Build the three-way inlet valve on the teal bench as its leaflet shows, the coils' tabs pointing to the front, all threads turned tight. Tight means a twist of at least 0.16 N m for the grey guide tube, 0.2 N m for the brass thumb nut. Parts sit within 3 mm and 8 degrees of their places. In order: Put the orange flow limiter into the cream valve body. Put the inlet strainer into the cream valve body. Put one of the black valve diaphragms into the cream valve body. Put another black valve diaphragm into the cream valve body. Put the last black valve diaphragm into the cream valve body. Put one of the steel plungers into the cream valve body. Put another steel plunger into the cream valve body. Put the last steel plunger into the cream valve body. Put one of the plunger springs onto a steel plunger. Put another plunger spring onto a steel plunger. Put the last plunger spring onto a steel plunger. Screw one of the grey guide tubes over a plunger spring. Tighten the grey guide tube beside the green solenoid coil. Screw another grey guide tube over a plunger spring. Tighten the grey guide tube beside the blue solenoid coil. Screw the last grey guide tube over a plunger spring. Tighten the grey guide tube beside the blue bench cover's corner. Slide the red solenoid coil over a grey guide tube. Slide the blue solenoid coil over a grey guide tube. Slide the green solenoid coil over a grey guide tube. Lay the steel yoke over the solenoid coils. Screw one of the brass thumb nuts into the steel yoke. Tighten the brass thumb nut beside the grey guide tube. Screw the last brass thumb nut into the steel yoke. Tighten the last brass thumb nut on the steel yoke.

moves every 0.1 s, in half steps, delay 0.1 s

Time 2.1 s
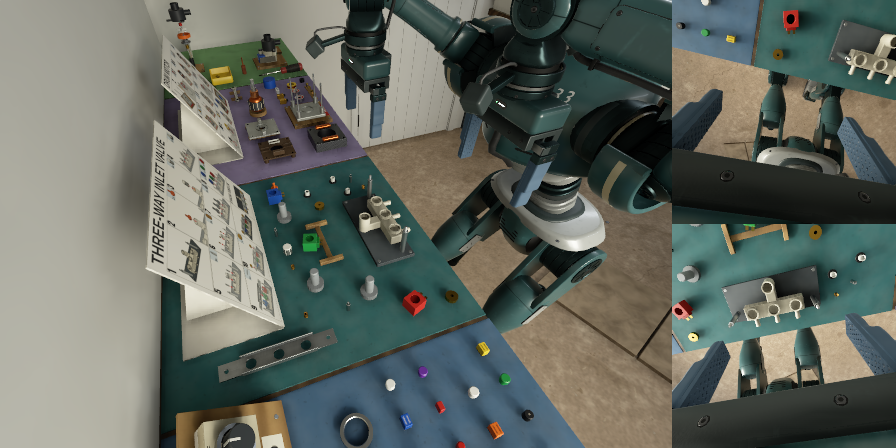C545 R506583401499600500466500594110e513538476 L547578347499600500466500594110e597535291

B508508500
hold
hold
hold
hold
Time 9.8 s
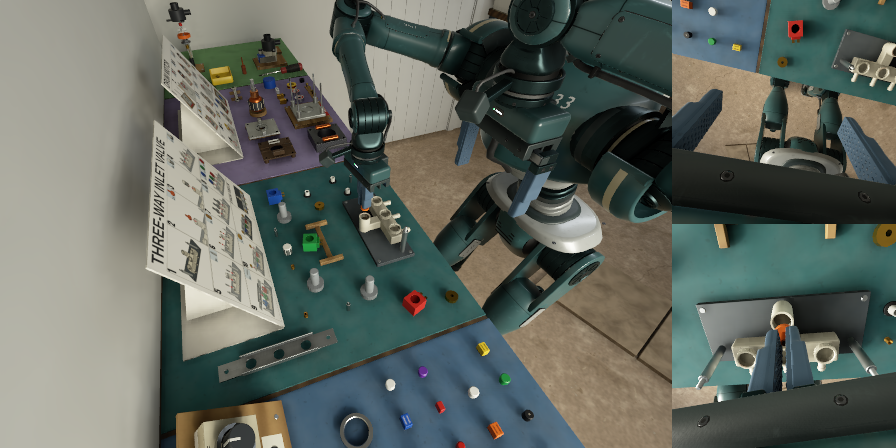C545 R509633395500600500453500588006e502558467 L546578345499600500466500594110e595535288

hold
hold
hold
R498504500
R496512499
R498522500
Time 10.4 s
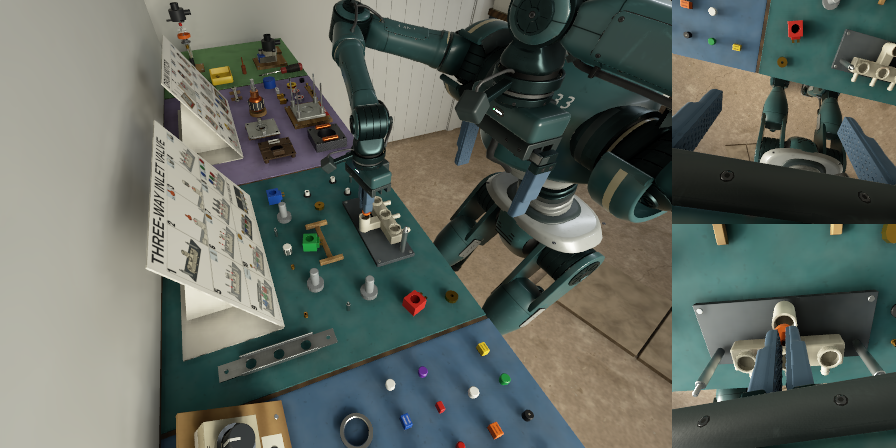C545 R509635395500600499453500588006e502560467 L546578345499600500466500594110e595535288

R500528500
R500524500
R500516500
hold
R500502500
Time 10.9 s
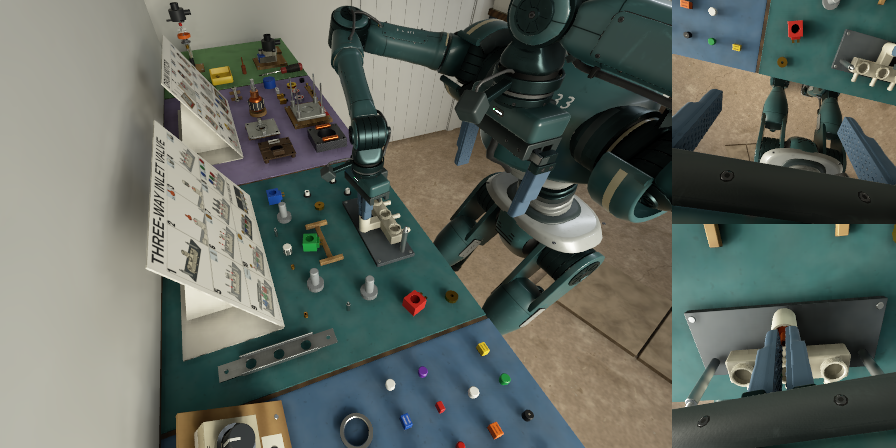C545 R509640395500600499453500588006e501562466 L546578345499600500466500594110e595535288

hold
hold
R500500500500500500512
hold
hold
hold
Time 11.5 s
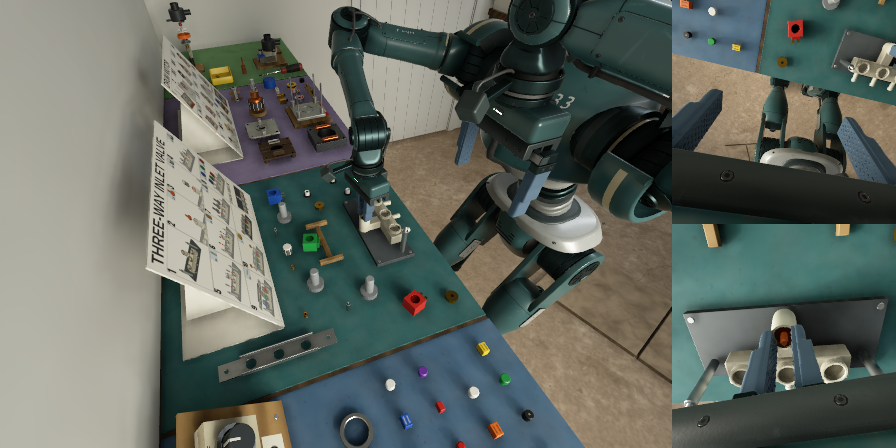C545 R509640395500600499453500588018e501562466 L546578345499600500466500594110e595535288

R488492496500504500500
R467480489500512500500
R434476479500530500500
R401486468500550500500e498496469
R380502459500558500518
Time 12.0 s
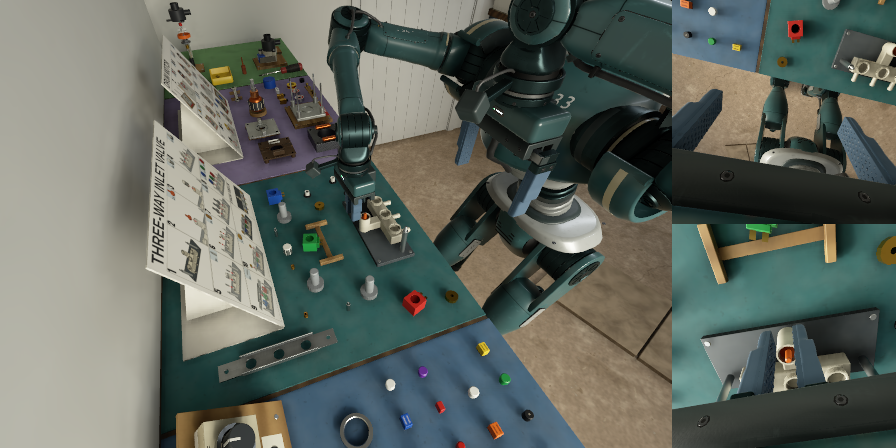C545 R497636391500600499472501596018e501561463 L546578345499600500466500594110e595535288

R373512458500554502500
R380524461500540502500
R392532463500520502500
R413534470500508500500
R439528477
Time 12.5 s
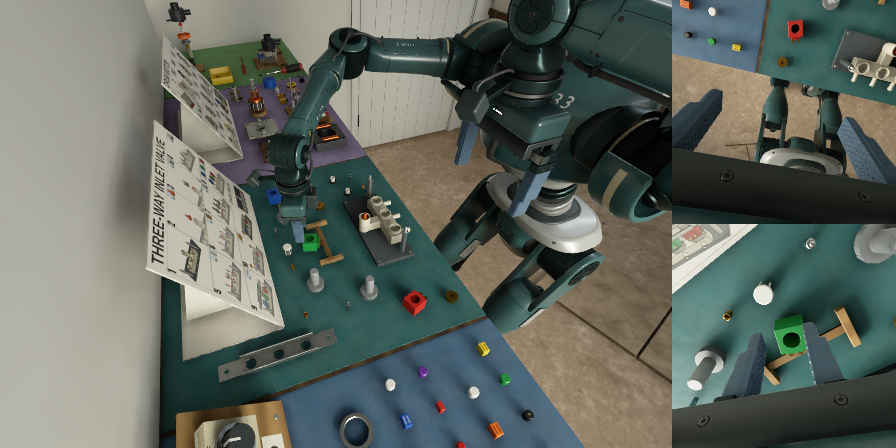C545 R468642381500600499501500600036e500571446 L546578345499600499466500594110e595535288

R463516487
R483508494
R496502499
hold
hold
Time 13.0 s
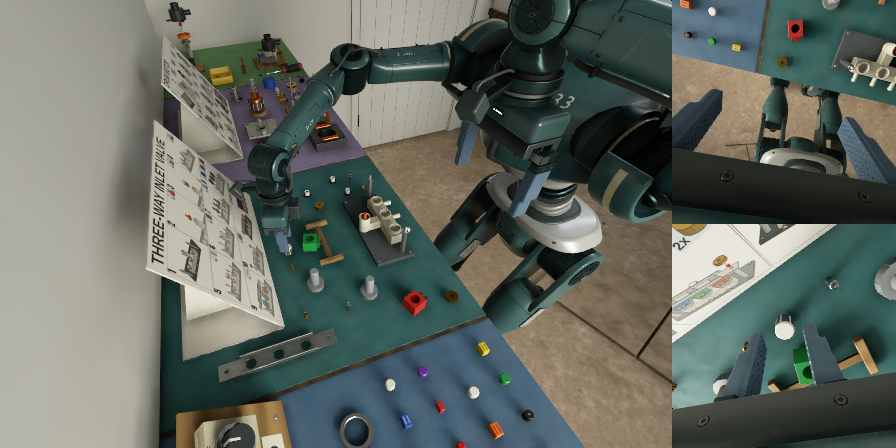C545 R463644379500600499501501600036e501574442 L546578345499600500466500594110e595535288

R500514500500500502494
R502528500
R502534500
R500528500
R500516500
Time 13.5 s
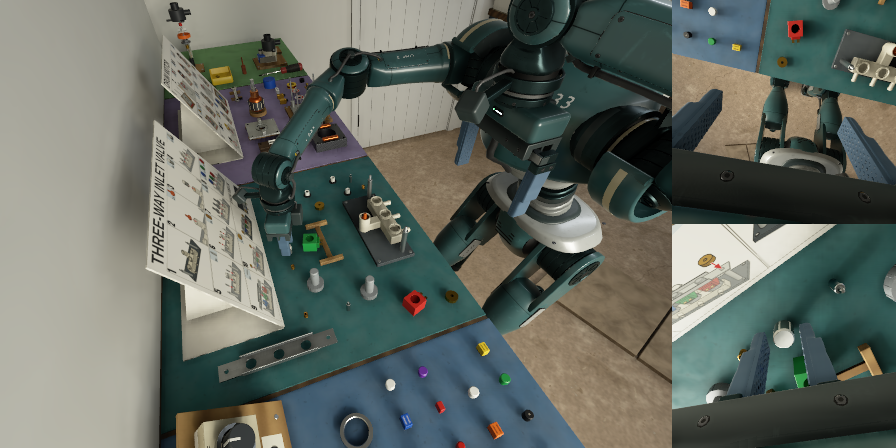C545 R463650379499600499501501600030e501577442 L546578345499600500466500594110e595535288

hold
hold
R500500500500500500486
hold
hold
